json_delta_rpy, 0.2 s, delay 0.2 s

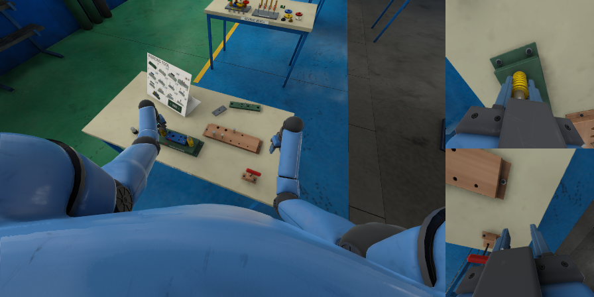R 510 -216 155, 0 0 -100, 28 -96 0, 44. L 577 491 70, 0 0 -100, 74 -67 0, 31. Base. Camera 94 11 875, 46 8 -88, 16 -99 0

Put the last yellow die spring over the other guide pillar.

{"left": {"position": {"x": 0.4, "y": -0.3, "z": -0.2}, "grip": 0.27}}
